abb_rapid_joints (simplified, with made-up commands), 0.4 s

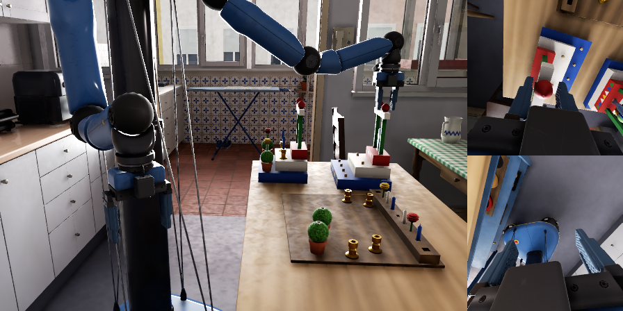R joints 0 8 101 0 -109 0, 480 -215 166, 0 0 -100, 0 -100 0, 94. L joints 67 49 59 1 -108 -105, 321 776 299, 1 -1 -100, -61 -79 1, 38. Torso joints 830. Base. Camera 1123 -431 495, -80 54 -27, 56 83 0
T_ROB_R: MoveAbsJ [0.0,8.1,101.0,0.0,-109.2,0.0], v10, fine, tool0;
T_ROB_R: g_MoveTo 94.0;
T_ROB_L: MoveAbsJ [67.0,48.9,58.5,0.7,-108.0,-104.6], v10, fine, tool0;
T_ROB_L: g_MoveTo 38.4;
Set_torso [829.7];
Set_base [0.0,0.0,0.0];

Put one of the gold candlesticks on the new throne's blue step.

T_ROB_R: MoveAbsJ [0.0,8.2,100.9,0.0,-109.1,0.0], v10, fine, tool0;
T_ROB_L: MoveAbsJ [65.3,49.6,62.1,0.8,-111.8,-96.8], v100, fine, tool0;
